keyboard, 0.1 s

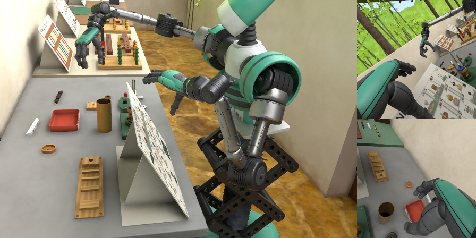R -307 448 1295, 19 97 -16, -60 -2 -80, 63, tips 15 8 124, 24 85 126, 6 86 126, -10 40 66, -21 39 59. L -19 418 952, -43 80 42, 57 60 -56, 96, tips 15 12 123, 21 -106 124, 4 -106 125, -13 -107 122, -28 -104 102. Base. Camera 1536, 3 46 89, 100 -7 0

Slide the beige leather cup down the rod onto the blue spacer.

B 15 0 2.0
